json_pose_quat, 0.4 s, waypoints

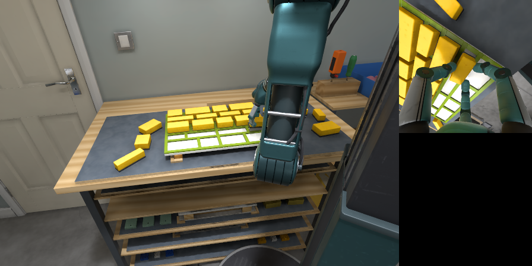R 198 -266 975, 18 -12 -98, -58 79 -21, 37, tips 0 -29 153, 22 13 153, -23 13 152. Base. Camera 12 450 1404, 45 -70 -55, -86 -50 -5
{"arm": {"position": [0.198, -0.266, 0.975], "rotation": [0.066, -0.313, 0.943, -0.087], "gripper": 0.037, "thumb": [0.000, -0.029, 0.153], "index": [0.022, 0.013, 0.153], "middle": [-0.023, 0.013, 0.152]}, "base": [0.000, 0.000, 0.000]}

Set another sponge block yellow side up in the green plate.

{"arm": {"position": [0.197, -0.268, 0.964], "rotation": [0.065, -0.313, 0.943, -0.092], "gripper": 0.023, "thumb": [0.000, -0.019, 0.150], "index": [0.014, 0.008, 0.150], "middle": [-0.019, 0.009, 0.151]}}
